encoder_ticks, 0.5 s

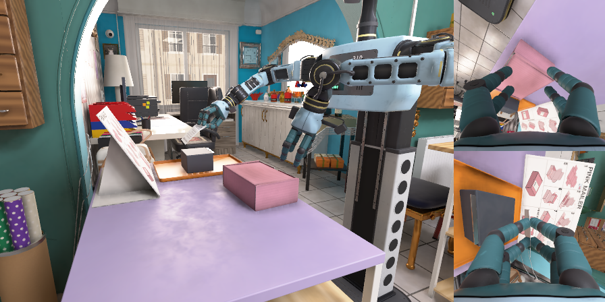R joints 90 88 -109 122 29 -27 61, 545 -330 989, 83 16 -53, 52 10 85, 0, tips 18 -4 129, 19 7 131, -19 7 130, -19 -4 130. L joints 77 56 -83 113 88 -70 -88, 454 135 956, 9 -34 -94, 81 57 -13, 52, tips 19 35 131, 19 -34 131, -19 -34 131, -19 34 131. Torso joints 721. Base. Camera 908 674 1130, -41 -88 -23, -90 43 -1
3069,3050,803,3432,2374,1745,2743,0,18,-4,129,19,7,131,-19,7,130,-19,-4,130,2925,2689,1100,3339,3054,1257,1041,52,19,35,131,19,-34,131,-19,-34,131,-19,34,131,721,0,0,2048

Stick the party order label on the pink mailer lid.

3085,3043,820,3423,2439,1733,2691,0,18,9,122,19,-16,118,-19,-14,118,-19,18,117,2925,2689,1100,3339,3056,1256,1041,52,19,35,131,19,-34,131,-19,-35,131,-19,34,131,721,0,0,2048
